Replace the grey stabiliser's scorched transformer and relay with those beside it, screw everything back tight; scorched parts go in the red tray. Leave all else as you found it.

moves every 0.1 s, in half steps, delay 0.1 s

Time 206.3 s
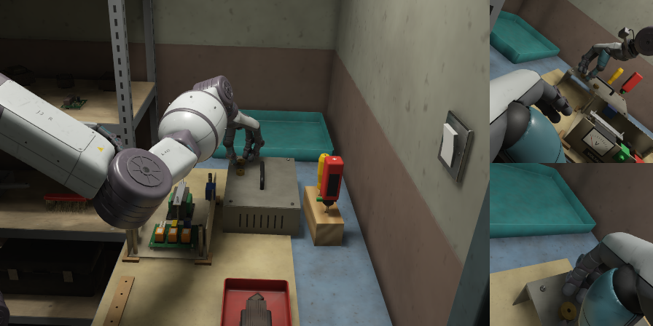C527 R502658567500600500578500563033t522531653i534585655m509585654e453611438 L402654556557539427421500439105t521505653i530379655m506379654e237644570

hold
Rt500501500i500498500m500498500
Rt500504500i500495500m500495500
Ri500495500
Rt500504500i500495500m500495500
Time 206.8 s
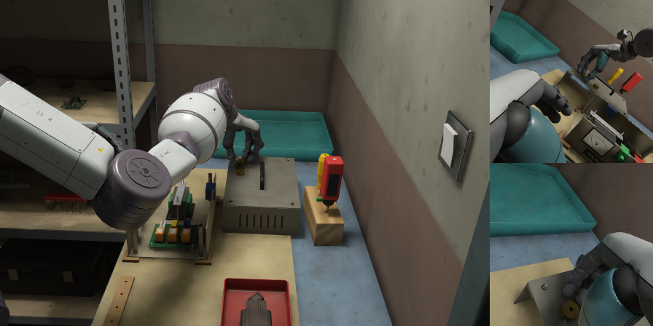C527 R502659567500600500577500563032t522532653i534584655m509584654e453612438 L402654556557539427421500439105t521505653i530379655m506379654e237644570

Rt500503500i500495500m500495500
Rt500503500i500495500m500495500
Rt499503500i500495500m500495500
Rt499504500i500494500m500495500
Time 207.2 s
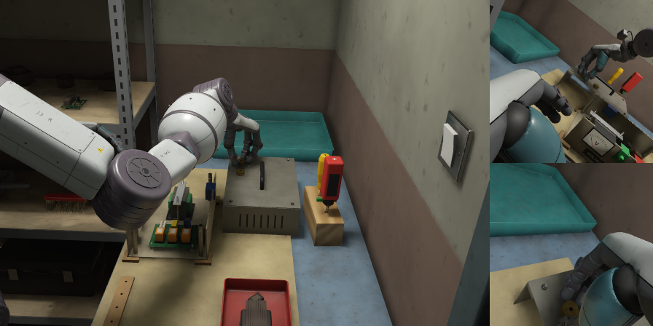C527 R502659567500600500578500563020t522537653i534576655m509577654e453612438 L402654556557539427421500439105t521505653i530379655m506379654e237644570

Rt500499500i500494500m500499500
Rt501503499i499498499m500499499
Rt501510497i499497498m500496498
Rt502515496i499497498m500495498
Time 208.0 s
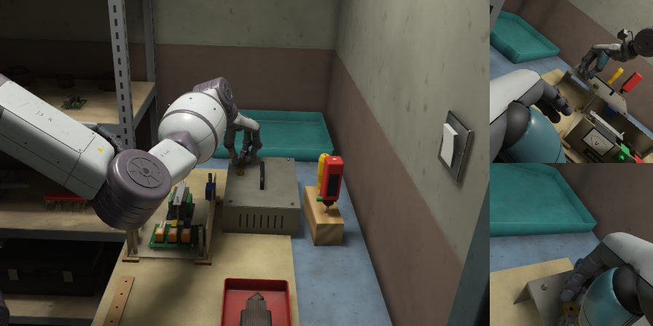C527 R502658567500600500578500563014t522539653i534573655m509574654e453611438 L402654556557539427421500439105t521505653i530379655m506379654e237644570

R500474500
R500484500
hold
R500500500
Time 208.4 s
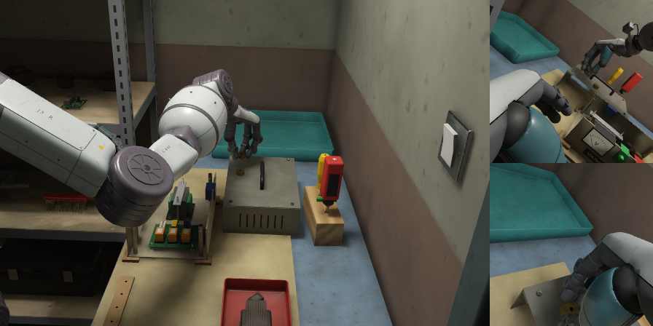C527 R502653567500600500578500563014t522539653i534573654m508574654e454610438 L402654556557539427421500439105t521505653i530379655m506379654e237644570

hold
hold
hold
R484500491500494500500e502494483
R465500481500488500500
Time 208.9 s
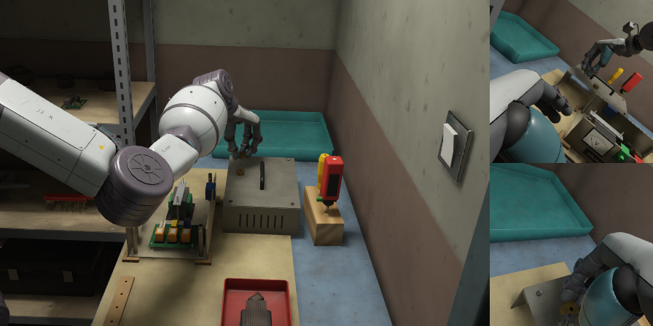C527 R502653567500600500577500564014t522539653i534573654m508574654e454610438 L402654556557539427421500439105t521505653i530379655m506379654e237644570

R442500464498482499500t500510497i499495499
R420500451498476499500t500511497i499494499m500494498
R402498442500470500500e488492414
R395498438500468500500t501513496i498493497m500493497e488484409
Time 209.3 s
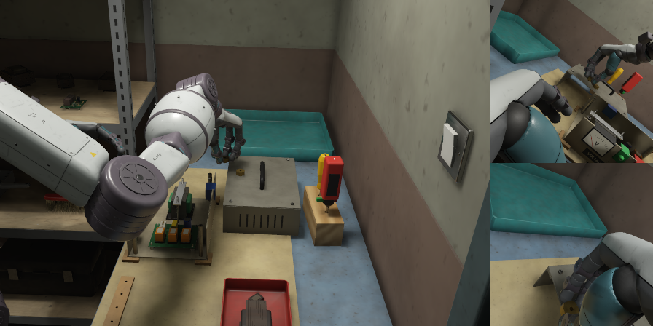C527 R488653558501600499567500575014t521539653i534573655m509574654e453609428 L402654556557539427421500439105t521505653i530379655m506379654e237644570

R395500438500468500500t501514496
R404502442499470502500
R427506458499476502500i499493498
R452510471499484502500
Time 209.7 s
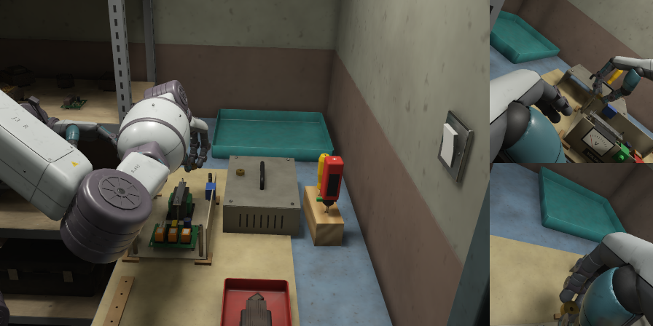C527 R466653546503600500548499588014t521539653i533573654m509574654e450606409 L402654556557539427421500439105t521505653i530379655m506379654e237644570

R475518486499492502500
R491522495
R498516499
R500504500499500502500
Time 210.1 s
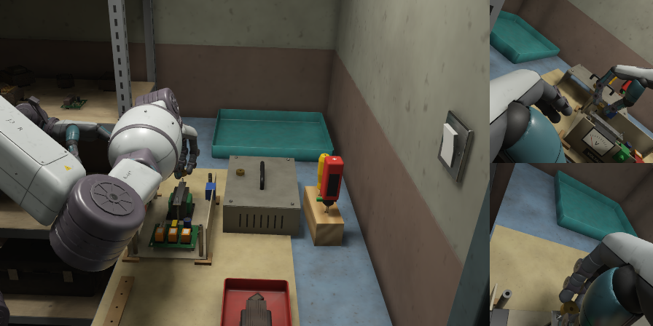C527 R462657543502600500543499590014t521539653i534573654m509574654e448606404 L402654556557539427421500439105t521505653i530379655m506379654e237644570

hold
hold
hold
R501504498504500500500
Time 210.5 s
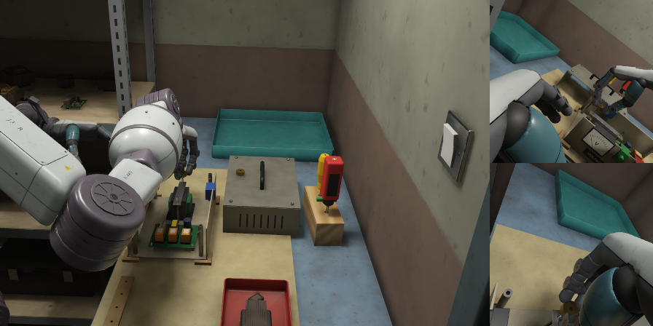C527 R462657543502600500543500590013t521540653i534573654m509574654e448606404 L402654556557539427421500439105t521505653i530379655m506379654e237644570

R502506496509500500500
R502508496508500502500
R501508498506500501500
R500508500
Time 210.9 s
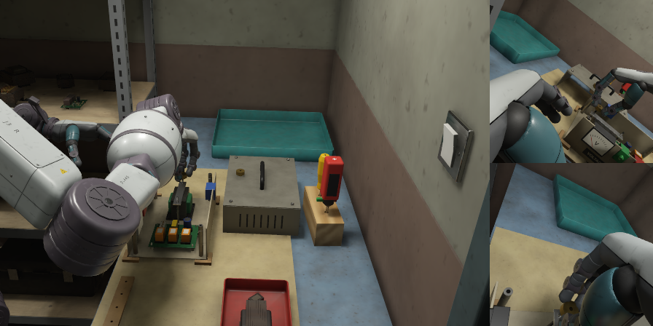C527 R462658543501600504543496590013t521540653i534573654m509574654e446607402 L402654556557539427421500439105t521505653i530379655m506379654e237644570

R500508500
hold
hold
R500502500
hold
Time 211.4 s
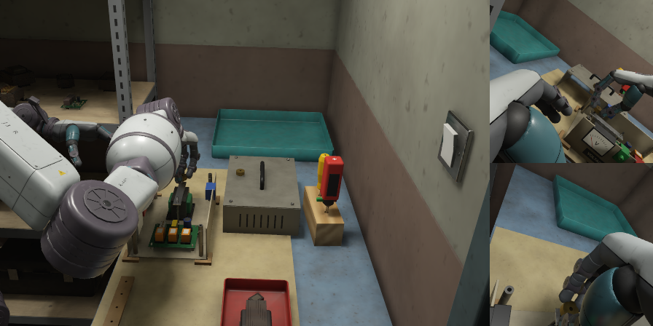C527 R462660543501600505543495590013t521540653i534573654m509574654e446607401 L402654556557539427421500439105t521505653i530379655m506379654e237644570

hold
hold
R500504500
R500508500
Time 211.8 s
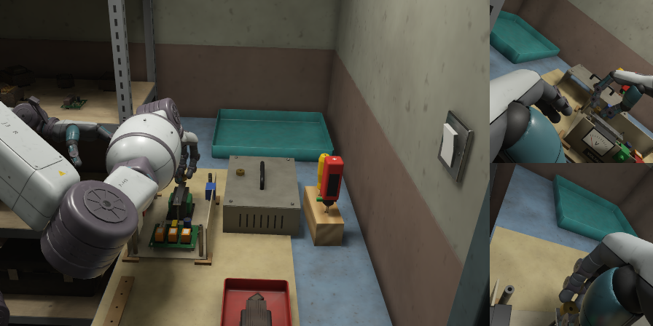C527 R462660543501600505543495590013t521540653i534573654m509574654e446607401 L402654556557539427421500439105t521505653i530379655m506379654e237644570

R500510500
R500508500t501510497i499495498m500495498
R500504500t500503499i500498499m500498499
Rt500499500i500501500m500501500
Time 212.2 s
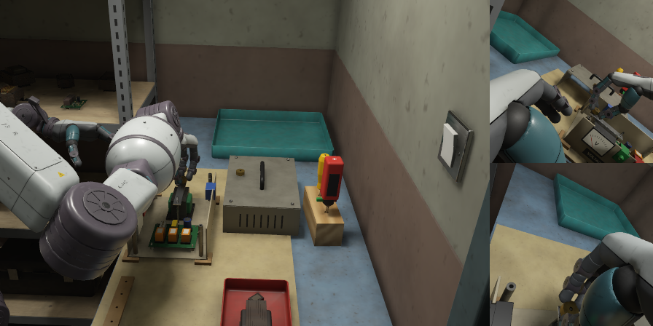C527 R462662543501600505543495590014t521539653i534573654m509574654e445608401 L402654556557539427421500439105t521505653i530379655m506379654e237644570

hold
Rt500499500i500501500m500501500
Ri500501500m500501500
R501500503t500497500i500503500m500503500
R502496522495500502500t500493500i500509500m500509500
R502494538490500501500t500492500i499509500m500509500
R498494540493500501500t501494500i499506500m500505500
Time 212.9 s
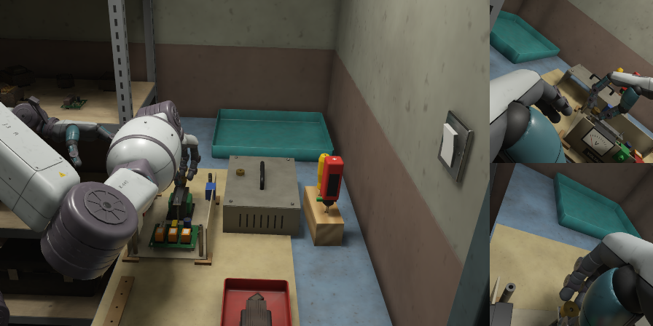C527 R462662544500600504543496590024t521534653i534578654m509578654e446609404 L402654556557539427421500439105t521505653i530379655m506379654e237644570

R500496534496500500500t502501500e514502537
R504498530t502508499
R514498528t501511499
R526500519t498515498
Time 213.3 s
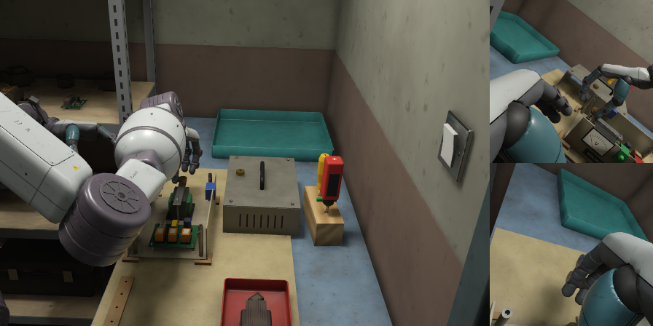C527 R462661551500600499543500590044t524519654i533584655m509583654e449610412 L402654556557539427421500439105t521505653i530379655m506379654e237644570

R537500507t496514498
R535500490t492512498
R530500475t489507499
R510502469t492501500
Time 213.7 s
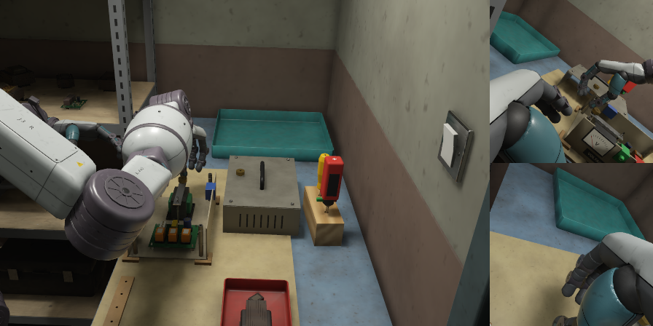C527 R466661553500600499544501590029t528534652i533584655m509583654e450610414 L402654556557539427421500439105t521505653i530379655m506379654e237644570

R496500470t498496501
R485500478t500494501
R480500487t502493502
R475502495t504492502
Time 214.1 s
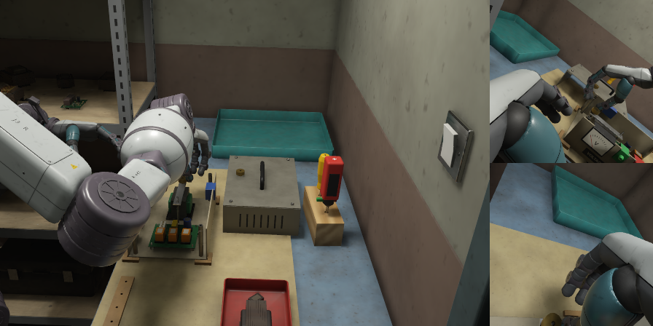C527 R468661547501600500543500590025t517538652i533584655m509583654e449608409 L402654556557539427421500439105t521505653i530379655m506379654e237644570

R474502502t506491502
R475504509t509493502
R477504517t511497501
R485502524t510502500
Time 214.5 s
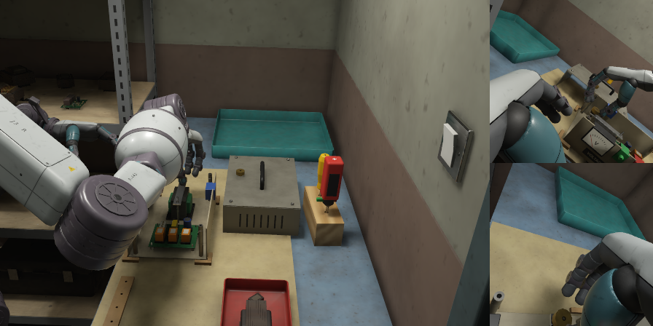C527 R464661546500600499543500590038t516526654i533584655m509583654e448608408 L402654556556539427421500439105t521505653i530379655m506379654e237644570

R494500527t507506499
R505498528t504508499
R515498527t501509499
R526500519t498509499
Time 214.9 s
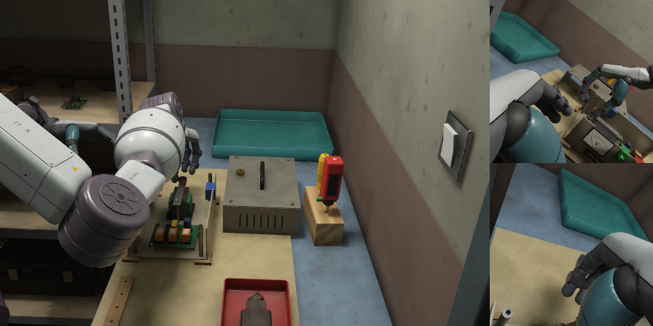C527 R462662550500600499543500590039t527524654i533584655m509583654e448611412 L402654556557539427421500439105t521505653i530379655m506379654e237644570

R533500507t495508499
R533500491t493505499
R527500476t491502500
R510502469t492498500
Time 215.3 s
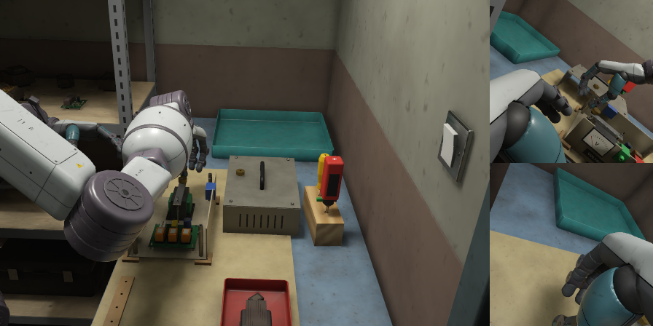C527 R466661553500600499543500590028t528535653i533584655m509583654e449610414 L402654556557539427421500439105t521505653i530379655m506379654e237644570

R496502470t493495501e497486469
R483502477t495492501
R478502481t499490502
R471506482t502489502
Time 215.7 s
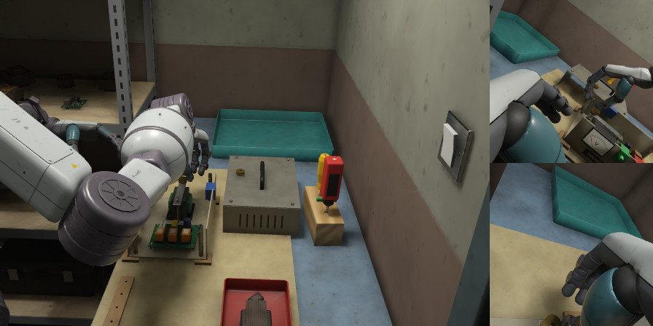C527 R468661547501600500543500590024t517539652i533584655m509583654e449607409 L402654556557539427421500439105t521505653i530379655m506379654e237644570

R467504482t505489502
R476502489t507493501
Rt504499500
Rt502504500
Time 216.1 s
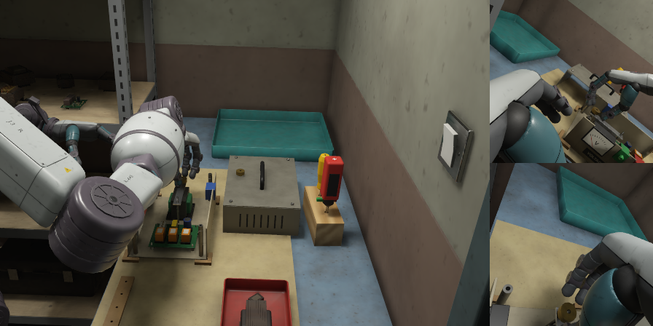C527 R463662544500600500543500590035t519528653i533584655m509583654e447608405 L402654556556539427421500439105t521505653i530379655m506379654e237644570

Rt501506500
R501500503
R499500515
R495500529
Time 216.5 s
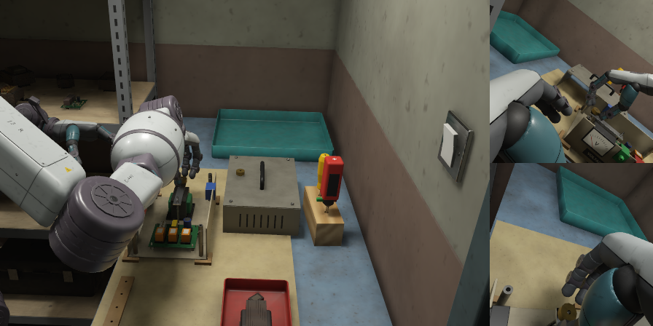C527 R462662544500600500543500590032t522531653i533584655m509583654e447608405 L402654556557539427421500439105t521505653i530379655m506379654e237644570

R496500532
R499500531t501507499
R509500530t500510498
R519500528t499513498
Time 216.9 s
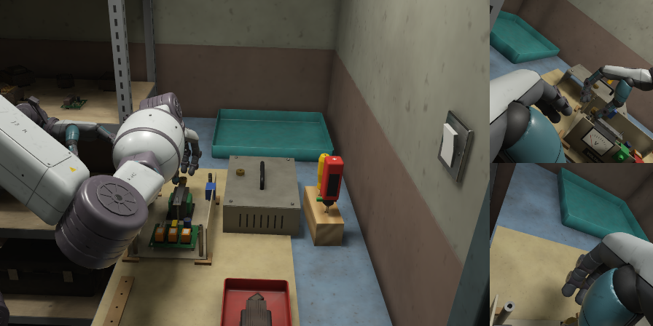C527 R461661548500600499543501590039t522524654i533584655m509583654e448610411 L402654556557539427421500439105t521505653i530379655m506379654e237644570

R531500519t496514497
R536500506
R534500489t493505498
R521500478t498498501
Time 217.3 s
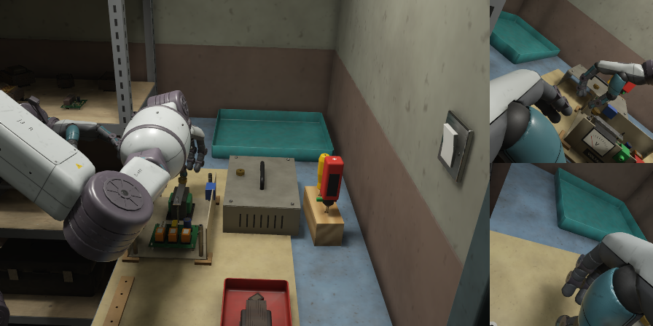C527 R466662553500600499544501590026t522538652i533584655m509583654e449611415 L402654556557539427421500439105t521505653i530379655m506379654e237644570

R506500472t500495501
R493500471
R485502478t502494501
R478502486t503492502e498494483
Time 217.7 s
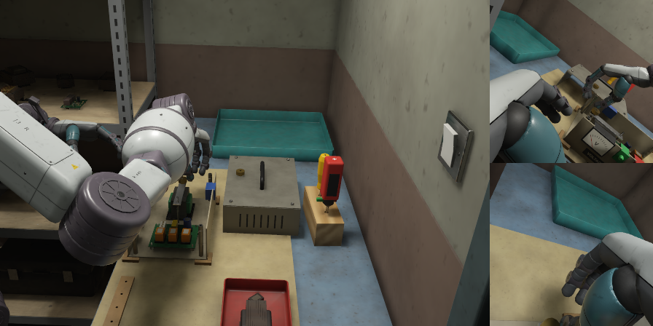C527 R469661548500600500543500590024t519539651i533584655m509583654e449608410 L402654556557539427421500439105t521505653i530379655m506379654e237644570

R474502493t504490502
R471502502t506489503
R472504510t509492502
R477504517t511497502
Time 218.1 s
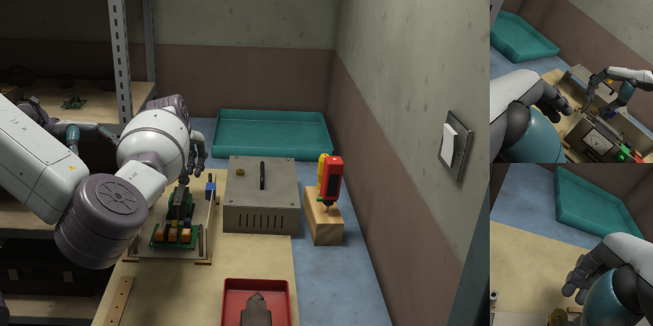C527 R465661545501600500543500590033t515530653i533584655m509583654e448608407 L402654556556539427421500439105t521505653i530379655m506379654e237644570

R486500525t510503500
R494498527t507507500
R505500528t503510499
R515500527t500511499
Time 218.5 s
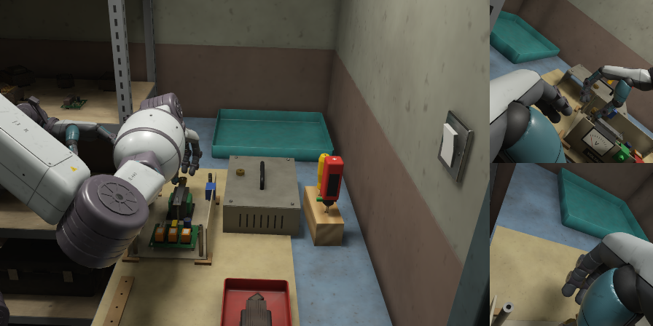C527 R462662549500600499543501590040t527523655i533584655m509583654e448610411 L402654556557539427421500439105t521505653i530379655m506379654e237644570

R526498519t497510498
R532498508t495508498
R530500491t493505499
R522502476t493501500
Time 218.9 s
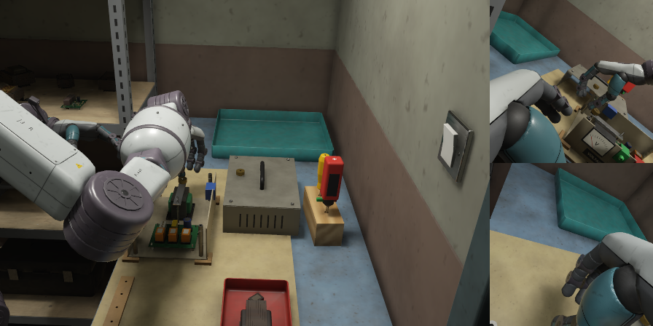C527 R466662553500600499543501590028t528535653i533584655m509583654e449610415 L402654556557539427421500439105t521505653i530379655m506379654e237644570

R509500471t496497500
R495502472t497494501
R482502479t499493501
R476502482t500490502
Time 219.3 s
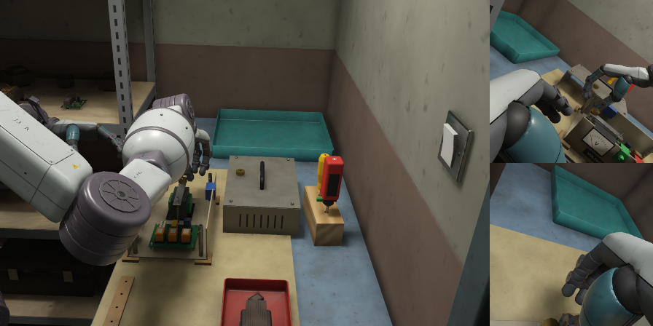C527 R469662549500600500543500590024t521540652i533584655m509583654e449608410 L402654556557539427421500439105t521505653i530379655m506379654e237644570

R469502481t503489502
R464502482t506489502
R474502490t508493502
Rt504499501
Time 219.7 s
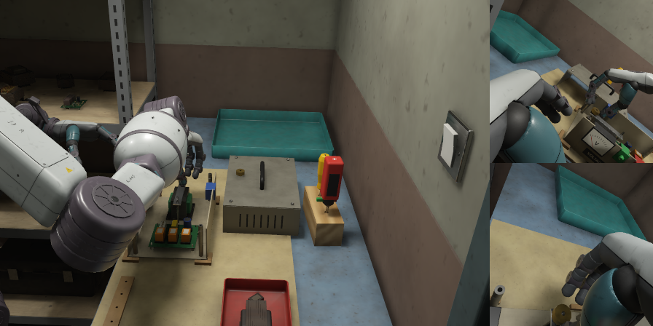C527 R464662544500600500543500590033t519530653i533584655m509583654e447608405 L402654556556539427421500439105t521505653i530379655m506379654e237644570

Rt500503500
Rt499505499
R501500503
R499500515
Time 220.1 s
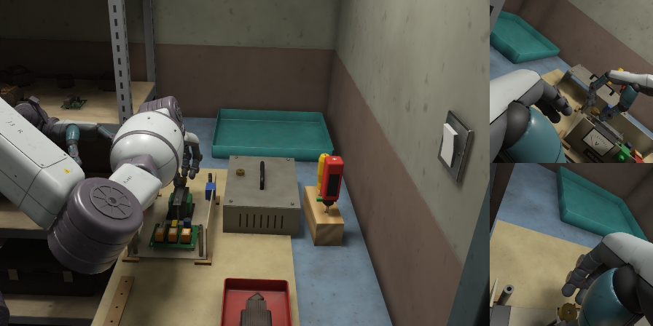C527 R462662544500600500543500590033t522530654i533584655m509583654e447608405 L402654556557539427421500439105t521505653i530379655m506379654e237644570

R497500530e508506527
R495500534
R499500531t501507499
R507502529t501511499
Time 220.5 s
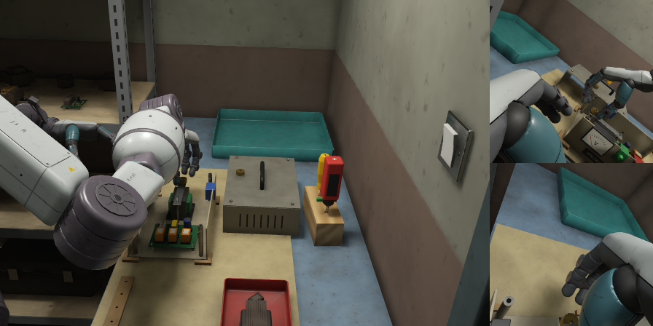C527 R462662548500600499543501590039t521524654i533584655m509583654e448609410 L402654556557539427421500439105t521505653i530379655m506379654e237644570

R519500528t499514498
R531500519t497514498
R537500507t494511498
R534500489
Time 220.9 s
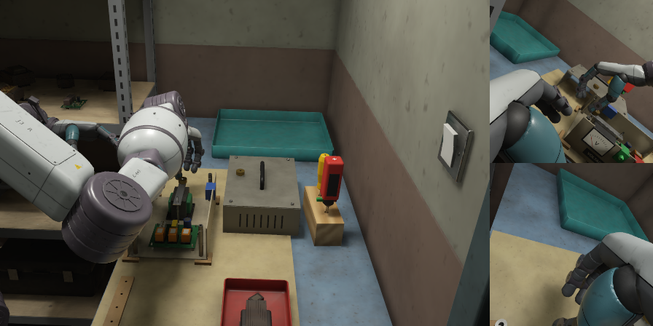C527 R463662553500600499543501590032t527531654i533584655m509583654e449611415 L402654556557539427421500439105t521505653i530379655m506379654e237644570

R522500476t496500500
R506500472t500495501
R492500473t501494501
R484500480t502494501
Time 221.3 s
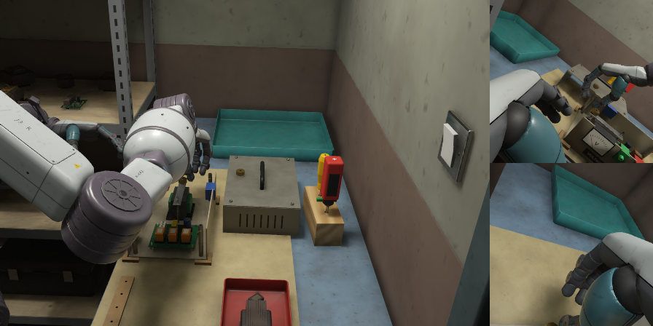C527 R469662550500600500543500590024t520539652i533584655m509583654e449609411 L402654556557539427421500439105t521505653i530379655m506379654e237644570

R477502483t503492501
R469502481t505490502
R462504481t507489502
R472504489t509492502
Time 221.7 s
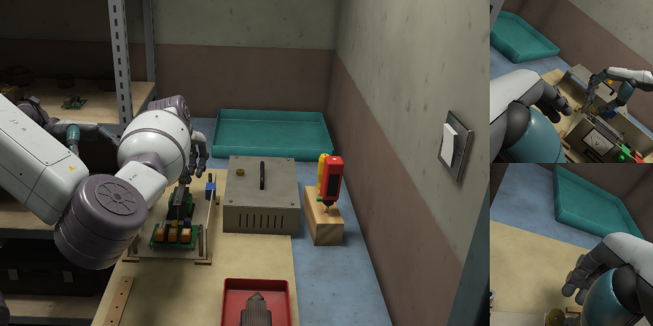C527 R466662545501600500543500590028t516535652i533584655m509583654e448608407 L403654556556539427421500439105t521505653i530379655m506379654e237644570

Rt505498501
Rt499503500
hold
Rt497504499
